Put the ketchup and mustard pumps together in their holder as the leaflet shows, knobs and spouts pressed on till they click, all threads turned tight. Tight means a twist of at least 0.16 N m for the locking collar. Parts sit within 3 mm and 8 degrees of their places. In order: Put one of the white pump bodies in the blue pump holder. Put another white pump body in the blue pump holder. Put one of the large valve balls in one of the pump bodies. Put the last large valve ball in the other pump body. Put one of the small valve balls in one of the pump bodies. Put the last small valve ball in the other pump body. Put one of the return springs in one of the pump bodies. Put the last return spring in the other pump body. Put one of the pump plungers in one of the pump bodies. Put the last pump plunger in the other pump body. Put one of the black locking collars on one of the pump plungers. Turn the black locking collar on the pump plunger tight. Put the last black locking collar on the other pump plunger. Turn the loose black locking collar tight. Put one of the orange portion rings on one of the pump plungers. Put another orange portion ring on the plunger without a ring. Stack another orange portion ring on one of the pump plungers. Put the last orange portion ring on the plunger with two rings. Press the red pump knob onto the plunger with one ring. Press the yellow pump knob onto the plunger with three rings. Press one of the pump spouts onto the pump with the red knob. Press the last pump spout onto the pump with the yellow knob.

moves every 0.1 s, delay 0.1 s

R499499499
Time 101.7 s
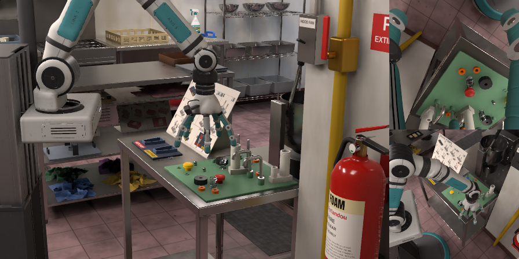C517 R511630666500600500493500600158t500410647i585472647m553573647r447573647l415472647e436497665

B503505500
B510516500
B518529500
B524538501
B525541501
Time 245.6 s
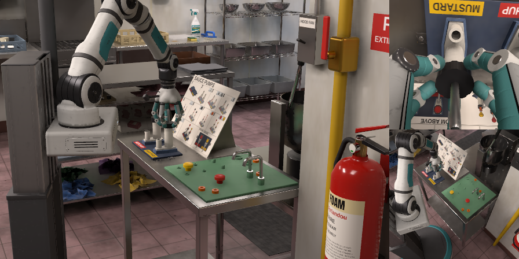C517 R476656807500600500542500591046t500470647i530490647m519525647r482525647l471490647e439528738

Rt500504499i494502498m496495498r504495498l506502498
Rt500508496i489503495m493491495r507491495l511504495
R499500499500503500500t500511495i485505493m491487493r510487493l515505493
R499500499500522500500
R499500499500542500500i487504494m491489494
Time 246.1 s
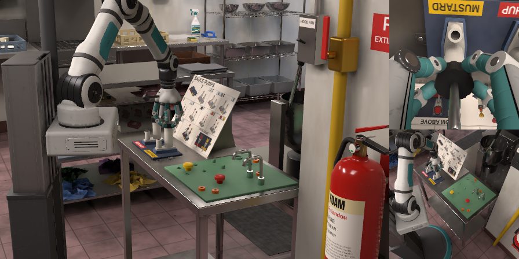C517 R476656808500600500553500585042t500471646i527491646m518523646r483524646l472492646e438528738

R499500499500550500500
R499500499500550500500l514503494
R499500499500549500500
R499500499501549500500
R499500499501549500500
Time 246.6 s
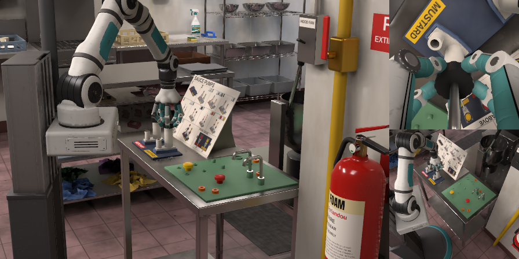C517 R476656808500600500600500510042t500471646i527491646m518523646r483524646l472491646e439528738

R499500498500549500500
R499500499500549500500
R499500499500548500500
R499500499500548500500
R499500499500549500500
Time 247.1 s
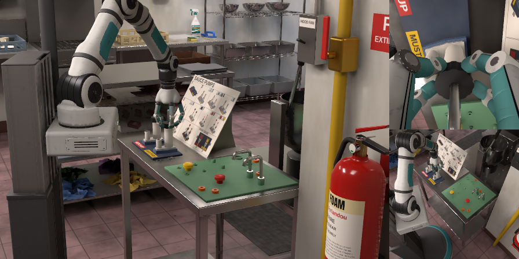C517 R476656808500600500570500428042t500471646i527491646m518523646r483524646l473491646e439528738

R499500499500549500500i488505495m490490494r508487494l514502494
R499500499500549500500
R499500498500549500500
R499500498500546500500t500507497i491503496m492492496r506491496l511502496
R499500499500531500500t500503499i497501499m498497499r502497499l504501499
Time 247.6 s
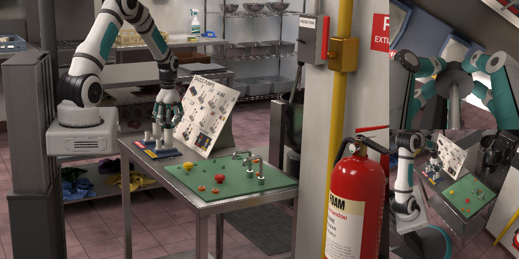C517 R476656807500600500488500401042t500471646i527491646m517524646r482523646l473491646e439528738

R499500499500514500500t500499500i500499500m501500500r500501500l499500500
R499500499500504499500i501500500
Rt500499500m500501500r499501500l499500500
R499500499500500500500t500499500i501500500m500501500
Rt500497500i503499500m501503500r498502500l497499500
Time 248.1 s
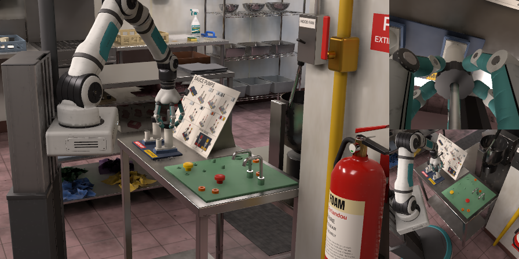C517 R476656808500600500475500403046t500469646i529490646m519525646r482525647l471491646e439528738

Rt500496500i504499500m502504500r498503500l496498500
R499499499501486500500t500497500r498502500l497499500
R499498499501465500500m501501500r499502500l498499500
R500498499500451500500
R500499499500447500500t500499500m500501500l499500500
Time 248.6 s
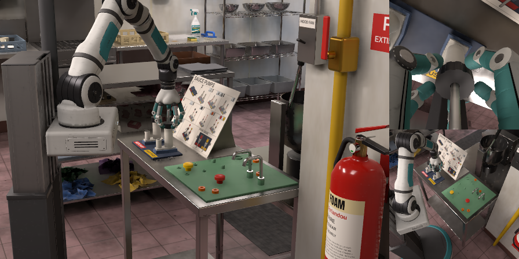C517 R476656807500600500518500402053t500465646i533489646m521528646r480528647l467489646e439528738

R499499499500447500500m500501500
R499499499500447500500i501500500l499500500
R499498499500447500500
R499499499501447500500
R499499499501447500500
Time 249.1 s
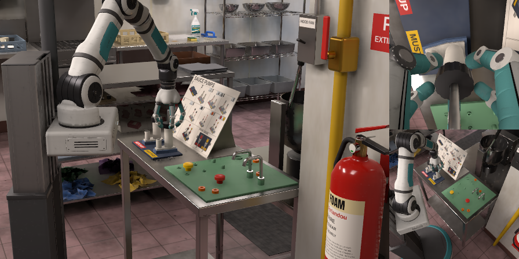C517 R476656808500600500592500460055t500464646i534489646m521529646r480528647l466489646e439528738

R500499498500447500500
R500499499500447500500
R499499499500447500500
R499499499500447500500
R499498499500447500500
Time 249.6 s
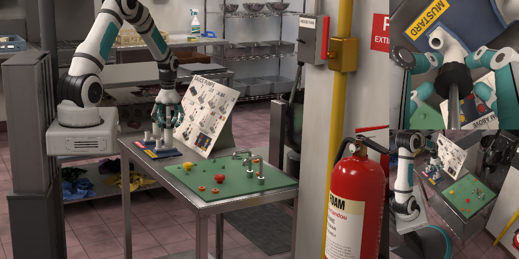C517 R476656807500600500584500554055t500464646i534489646m521529646r480528647l466489647e439528738

R500499499500447500500
R500499499500447500500
R499499499500447500500
R499499499501447500500
R499499499501447500500
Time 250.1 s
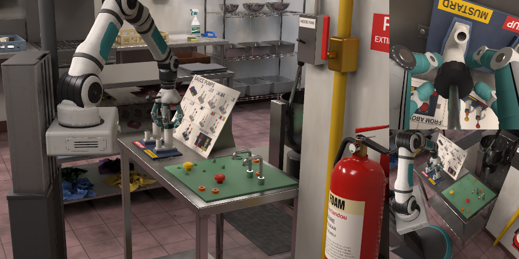C517 R476656808500600500502500600055t500464646i534489646m521529646r480528647l466489647e439528738

R499499498500447499500
R499498499500447499500
R499498499500447500500
R500499499500448500500
R500499499500448500500
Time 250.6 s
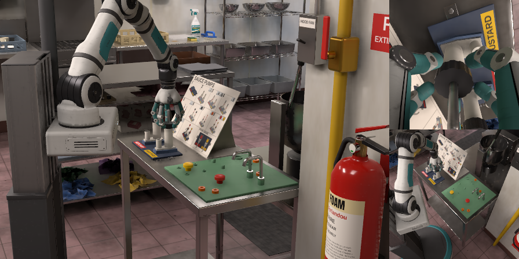C517 R476656807500600500419500558055t500464646i534489646m521529646r480528647l466489647e439528738

R499499499500447500500
R499499499500447500500
R499499499500447500500
R499499499501447500500
R499499499501447500500
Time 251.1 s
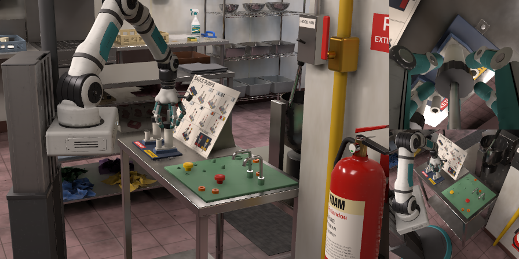C517 R476656808500600500406500465055t500464646i534489646m521529646r480528647l466489647e439528738

R499499498500453499500t500502500i498500500m499498500r501498500l502500500
R500499499500470499500t500505500i496501500m497496500r503496500l505501500
R499499499500487500500
Rt500505500i496501500m497496500r503496500l505502500
Rt500505500i496501500m497496500r502497500l505502500
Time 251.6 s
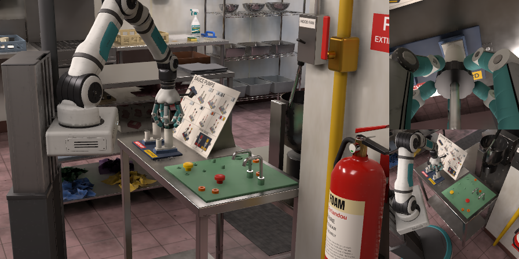C517 R476656808500600500433500426046t500469647i530490646m518526647r482525647l471490647e439528738

Rt500499500i496501500m499499500r502497500
Rt500503498i496501498m497496498r503496498l504501498
R499499499500506500500t500508496i491503495m494491495r507491495l509503495
R500499499500526500500t500512495i486505493m491487493r510487492l514505493
R500498499500544500500r509488493
R499498499501552500500m490489494l513503494
